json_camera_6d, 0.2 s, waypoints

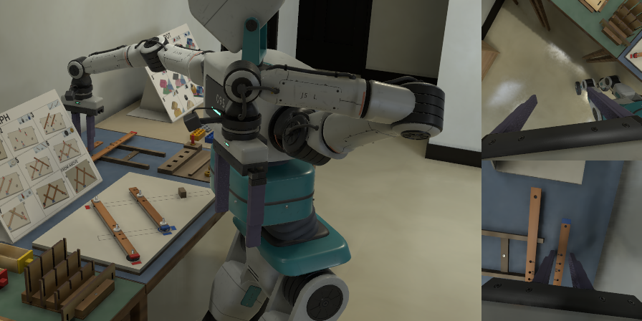R -503 -48 2432, -3 92 39, -93 -17 33, 36. L -7 109 1340, -4 92 39, -41 -37 84, 128. Base. Camera 942, 4 -92 -39
{"right": {"position": [-0.503, -0.048, 2.432], "rotation": [-0.376, 0.350, -0.858, -0.926, -0.175, 0.335], "gripper": 0.036}, "left": {"position": [-0.007, 0.109, 1.340], "rotation": [-0.913, 0.126, -0.387, -0.405, -0.369, 0.836], "gripper": 0.128}, "base": [0.000, 0.000, 0.000]}

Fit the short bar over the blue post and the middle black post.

{"right": {"position": [-0.503, -0.043, 2.434], "rotation": [-0.376, 0.351, -0.858, -0.926, -0.174, 0.335], "gripper": 0.036}, "left": {"position": [-0.007, 0.109, 1.340], "rotation": [-0.913, 0.127, -0.387, -0.406, -0.369, 0.836], "gripper": 0.128}, "base": [0.000, 0.000, 0.000]}
